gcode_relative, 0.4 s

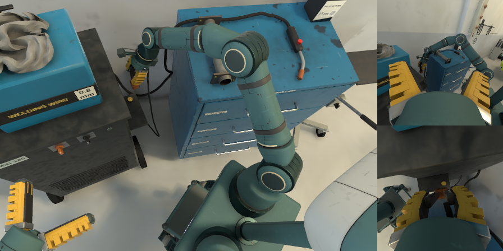R 671 -231 1027, 25 38 -89, 84 -54 0, 40. L 439 213 1410, 14 -99 -7, -99 -14 -2, 87. Camera 275 157 1887, 11 -37 -92, -83 -55 12

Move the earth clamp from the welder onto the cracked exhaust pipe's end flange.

T1 G91 G1 X-28.1 Y-25.3 Z83.8 A0.3 B-0.2 C-2.4 S30.4
